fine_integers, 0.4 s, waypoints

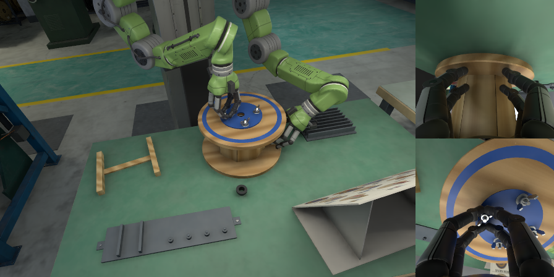R 323 -49 182, 0 0 -100, -8 100 0, 0, tips 19 -7 146, 18 6 146, -18 8 146, -18 -5 145. L 386 116 44, -27 -64 -72, 92 -39 -1, 60, tips 18 38 147, 18 -38 147, -18 -38 147, -18 38 147. Base. Camera 887 -326 660, -68 25 -68, 42 90 -9
32336,-4915,18177,-1283,31357,-10,0,1868,-714,14629,1842,555,14591,-1842,793,14577,-1842,-471,14508,38598,11589,4426,21529,14358,-8710,6010,1847,3822,14655,1842,-3788,14651,-1842,-3768,14655,-1843,3758,14654,0,0,0

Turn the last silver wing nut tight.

32380,-4872,18168,3692,31163,-31,0,1868,-477,14503,1842,332,14494,-1842,402,14427,-1842,-357,14400,38362,11500,3854,21539,14400,-8836,6080,1858,3777,14587,1842,-3810,14726,-1842,-3769,14658,-1842,3757,14658,-44,-3,1
